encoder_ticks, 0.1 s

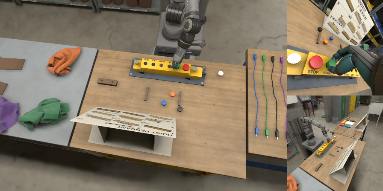R joints 11 -22 27 133 -23 44 61, 382 49 86, -1 1 -100, 86 -51 -1, 18, tips 12 23 104, 20 54 105, 6 54 105. Torso joints 388. Base. Camera 956 25 1035, -37 -12 -92, -16 98 -7
2173,1792,2358,3559,1789,2547,2740,18,12,23,104,20,54,105,6,54,105,388,0,0,2048

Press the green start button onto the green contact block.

2177,1797,2363,3569,1782,2534,2750,4,16,47,96,18,41,101,5,42,100,388,0,0,2048
